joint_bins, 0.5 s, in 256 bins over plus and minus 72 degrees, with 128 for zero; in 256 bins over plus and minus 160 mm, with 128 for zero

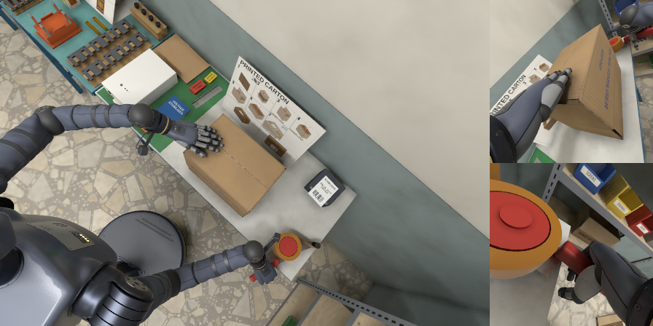R joints 1 6 41 101 -31 -93 67, 300 -569 829, 1 0 -100, -39 -92 0, 9, tips 15 8 124, 19 32 103, 6 34 96, -9 32 96, -21 42 103. L joints 59 18 -62 95 64 -56 -5, 531 -102 1053, 10 -24 -96, -34 90 -26, 29, tips 56 -104 74, 27 -143 97, 5 -153 101, -18 -145 97, -40 -123 85. Torso joints 786. Base. Camera 284 -319 1969, 30 3 -95, 49 -86 13

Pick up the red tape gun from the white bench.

128 128 128 128 128 128 128 13 128 128 128 128 128 123 128 123 116 129 123 117 128 128 128 128 128 128 128 128 128 128 37 128 128 128 128 128 128 128 128 129 128 128 128 128 128 128 128 128 128 128
